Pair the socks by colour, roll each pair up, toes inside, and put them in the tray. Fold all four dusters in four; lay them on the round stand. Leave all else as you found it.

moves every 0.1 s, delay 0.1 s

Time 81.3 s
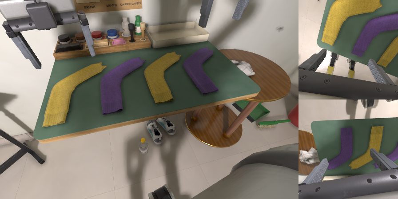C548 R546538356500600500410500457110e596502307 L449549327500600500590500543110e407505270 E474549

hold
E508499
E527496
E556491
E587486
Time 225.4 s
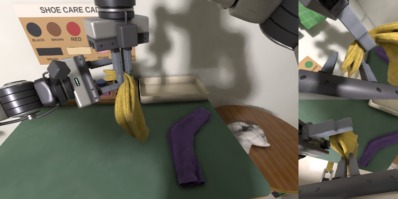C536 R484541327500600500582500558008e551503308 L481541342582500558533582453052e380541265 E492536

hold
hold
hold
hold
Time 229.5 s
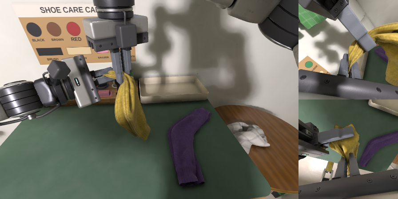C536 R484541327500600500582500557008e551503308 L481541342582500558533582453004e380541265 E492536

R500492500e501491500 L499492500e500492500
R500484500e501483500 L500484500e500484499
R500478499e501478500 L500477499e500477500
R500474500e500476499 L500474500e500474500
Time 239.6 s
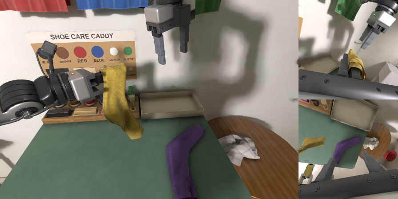C536 R516534350517598511580480557070e564494302 L481541342582500558555470422004e380541265 E492536

L500500500474500481500
L500500500474500481500
L500500500474500481500
L500500500474500481500
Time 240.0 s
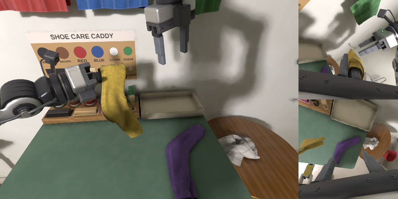C536 R516534350517598511580480557070e564494302 L481541342582500558541429443004e380541265 E492536

L500500500474500481500e499496501
L500500500474500481500
L500499500474500481500
L500500500473500481500e499500501
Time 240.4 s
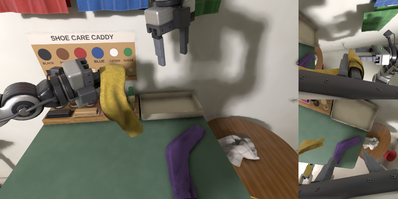C536 R516536350517598511580480557070e564494303 L481542342582500558516404477004e380542265 E492536

L500500500473500481500
L500500500474500481500
L500500500475500482500
L500500500479500485500
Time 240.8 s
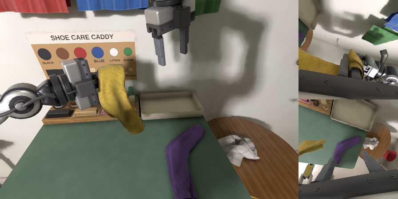C536 R516535350517598511580480557070e564494303 L481542342582500558488402517004e380542265 E492536

L500500500485500489500
L500500500493500494500
L500500500498500498500
hold
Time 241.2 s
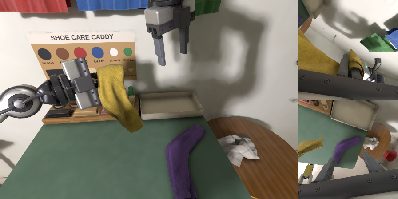C536 R516535350517598511580480557070e564494303 L481542342582499558475410535004e380543265 E492536

hold
hold
hold
hold
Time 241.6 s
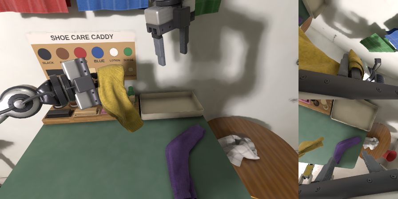C536 R516535350517598511580480557070e564494303 L481542342582499558475410535004e380543265 E492536

hold
hold
hold
hold
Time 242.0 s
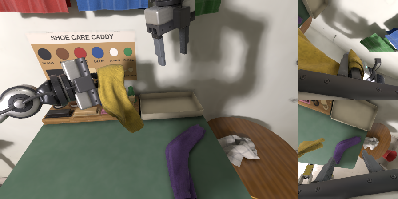C536 R516535350517598511580480557070e564494303 L481542342582499558475409534004e380543265 E492536

hold
hold
hold
hold
hold
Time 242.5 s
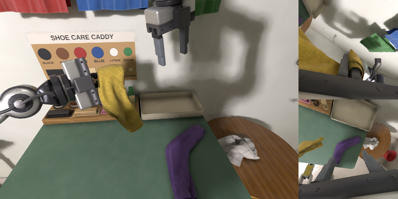C536 R516535350517598511580480557070e564494303 L481542342582499558475409534004e380543265 E492536

hold
hold
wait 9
L500500500494500496500
L500500500487500491500
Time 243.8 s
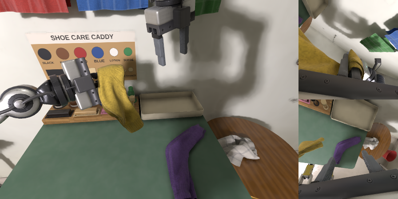C536 R516535350517598511580480557070e564494303 L481542342582500558475410535004e380543265 E492536

L500500500480500486500
L500500500476500483500
L500499500473500481500
L500500500473500480500
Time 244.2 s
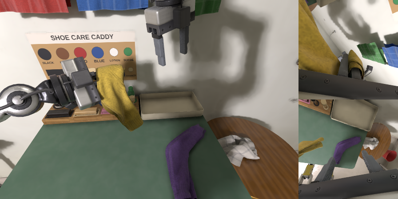C536 R516535350517598511580480557070e564494303 L481542342582500558457433561004e380542265 E492536

L500500500473500480500
L500500500473500481500
L500499500473500481500
L500500500473500481500
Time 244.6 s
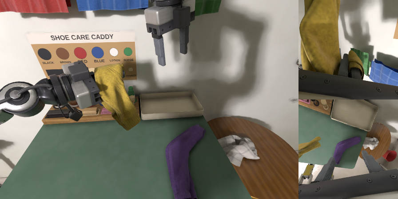C536 R516535350517598511580480557070e564494303 L481542342582500558444477580004e380541265 E492536

L500501500473500480500
L500501500473500480500
L500500500473500481500
L500499500473500481500
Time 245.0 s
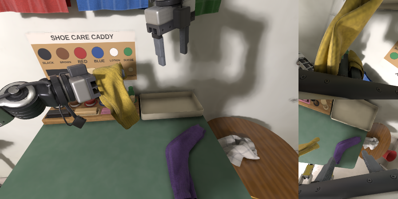C536 R516535350517598511580480557070e564494303 L481542342582500558445528578004e380542265 E492536

L500500500473500481500
L500501500473500480500
L500500500473500480500
L500500500473500481500
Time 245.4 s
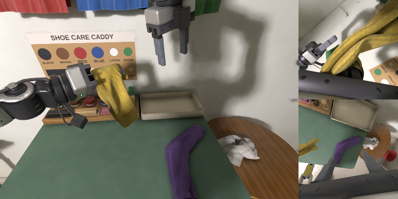C536 R516535350517598511580480557070e564494303 L481542342582500558460571557004e380542265 E492536

L500499500473500481500
L500500500473500481500
L500500500473500480500
L500500500474500481500
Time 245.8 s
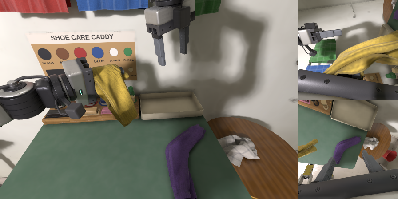C536 R516535350517598511580480557070e564494303 L481542342582500558484596522004e380541265 E492536

L500500500478500485500
L500500500484501489500
L500500500492500494500
hold
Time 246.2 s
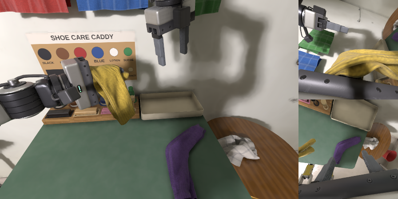C536 R516535350517598511580480557070e564494303 L481542342582500557505600493004e380541265 E492536

L500500499
hold
hold
hold
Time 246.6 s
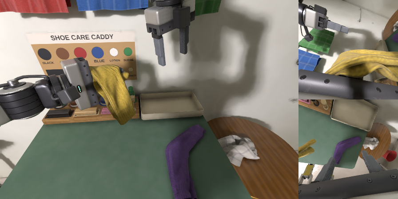C536 R516535350517598511580480557070e564494303 L481542342582500558505600493004e380541265 E492536

hold
hold
hold
L500500500494500496500
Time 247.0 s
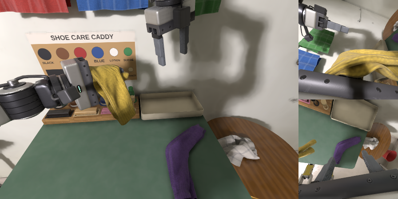C536 R516535350517598511580480557070e564494303 L481542342582500558505600493004e380541265 E492536

L500500500487500491500
L500500500481500486500
L500500500476500483500
L500500500474500481500
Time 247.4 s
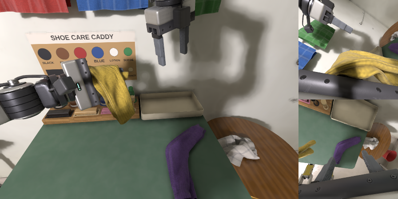C536 R516535350517598511580480557070e564494303 L481542342582500558523591467004e380541265 E492536

L500500500473500480500
L500500500473501480500
L500500500473501481500
L500500500473500481500
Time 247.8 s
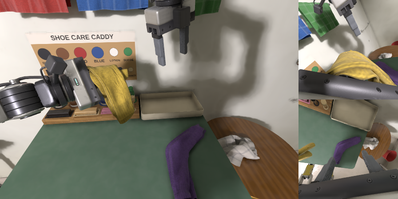C536 R516535350517598511580480557070e564494303 L481542342582500557544565438004e380542265 E492536

L500500500474500481500
L500500500474500481500
L500500500473500481500
L500500500473500481500
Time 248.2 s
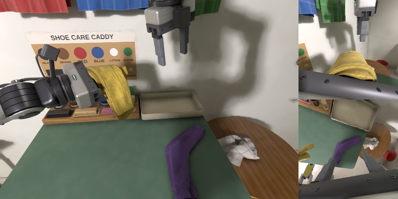C536 R516535350517598511580480557070e564494303 L480542342582500558556521420004e380541265 E492536

L500500500473500481500
L500500500473500481500
L500500500474500481500
L500500500474500481500
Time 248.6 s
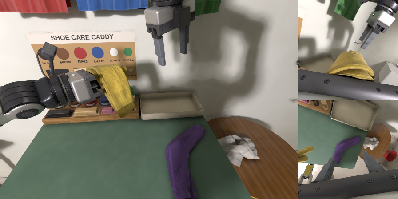C536 R516535350517598511580480557070e564494303 L481542342582500558555472422004e380541265 E492536

L500500500474500481500
L500500500473500481500
L500500500473500481500
L500500500474500481500
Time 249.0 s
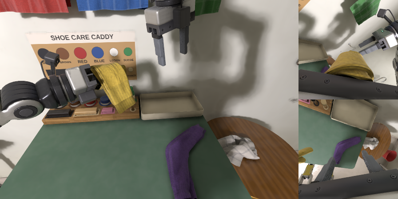C536 R516535350517598511580480557070e564494303 L481542342582500558541429442004e380541265 E492536

L500500500474500481500
Re499500500 L501500500473500481500e500491501
L501500500473500481500
L500500500474500481500e501508498
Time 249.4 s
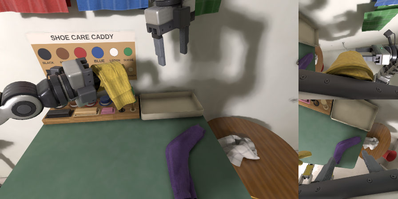C536 R516535350517598511580480557070e564494303 L481542342582500557516404477004e380540265 E492536

L500500500474500481500
L500499500474500481500e500502500
L500500500474500481500
L499500500479500485500
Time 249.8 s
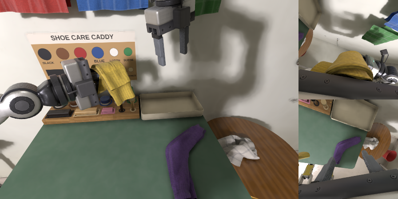C536 R516535350517598511580480557070e564495303 L481542342582500557488402517004e380543265 E492536

L499501500485500489500
L500500500492500494500
hold
hold
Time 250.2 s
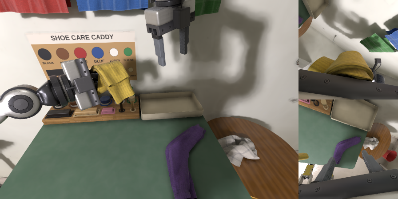C536 R516535350517598511580480557070e564494303 L481542342582500557475410535004e380543265 E492536

hold
hold
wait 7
R500500500500497501540
R499500500500494503500
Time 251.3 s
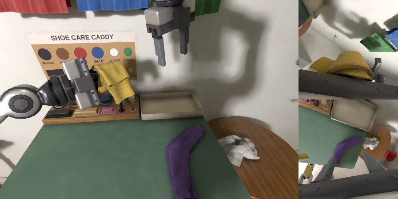C536 R515535350517598511580480557070e564494303 L481542342582500557475409535004e380543265 E492536

R499500500500490504500
R498501500500488505500
R498501501500486506500
R498501501499485506500
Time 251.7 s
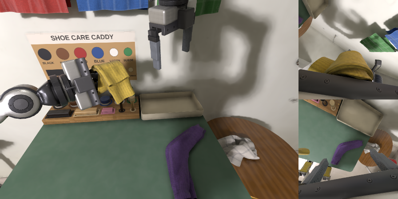C536 R515536350507599514569486571110e569496302 L481542342582500557475409535004e380543265 E492536

R498502500499485506500
R498502499499485507500
R498501499499485507500
R498502500499485506500
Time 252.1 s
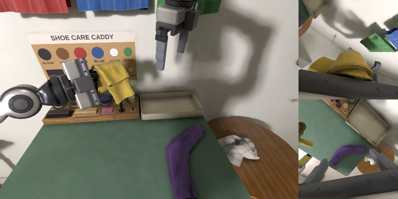C536 R514536350495599513554492584110e573499303 L481542342582500557475409535004e380543265 E492536

R497502500500485506500
R498502499500485506500
R499502499499485507500
R498502500499486507500
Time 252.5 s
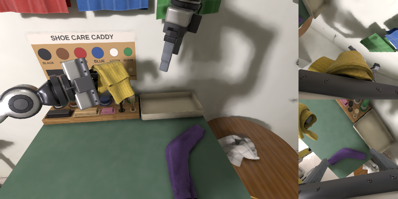C536 R513537349484598510534496594110e578502303 L481542342582500557475409535004e380543265 E492536

R498502499499486506500
R498502499499485506500
R496503499499485506500
R494504499499485505500
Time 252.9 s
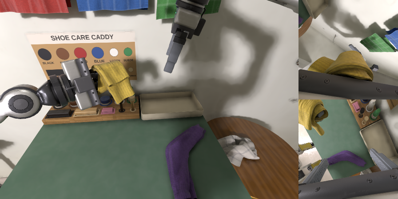C536 R512538349473596503513500599110e580507304 L481542342582500557475409535004e380543265 E492536

R492504498499485505500
R489504498499484505500
R487505499499484505500
R485505499498485505500
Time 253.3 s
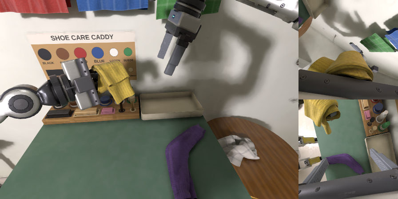C536 R508540349466594495489501599110e579510306 L481542342582500557475409535004e380543265 E492536

R484506499498485505500
R483507499499485505500
R482507499499485505500
R481507499499485505500
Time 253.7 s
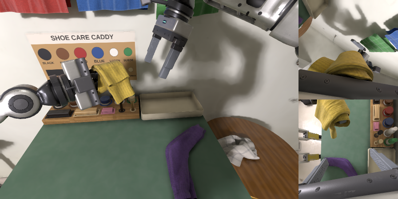C536 R501543348461591484466502594110e573514309 L481542342582500558475409535004e380543265 E492536

R480506499499485505500
R482506499499486504500
R485505499499490504500
R489504499499493503500 L500500500
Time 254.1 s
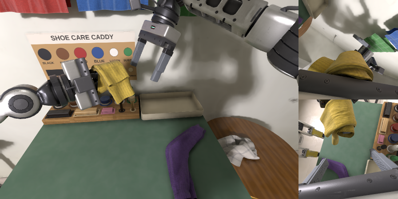C536 R493545348459588474447501585110e564517312 L481542342582500558475409535004e380543265 E492536

R495502500500496501500
hold
hold
hold
R500500500
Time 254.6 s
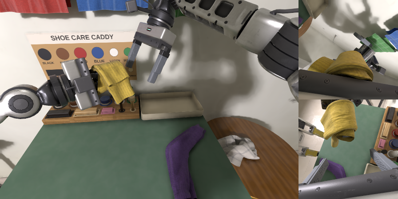C536 R491546348459587472442500582110e560518313 L481542342582500557475409535004e380543265 E492536

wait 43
R497501497
R492501495e499497499
R488501492
R485501489
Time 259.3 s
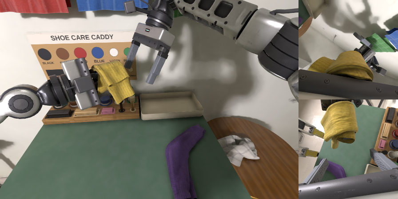C536 R489546347459587472443500582110e560518312 L481542342582500557475409535004e380543265 E492536

R484502488
R483502488
R483502488
R484502488
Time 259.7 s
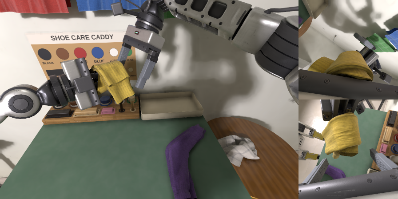C536 R481547341459587472443500582110e558518313 L481542342582500557475409535004e380543265 E492536

R487501490
R491500493
R495500497
hold
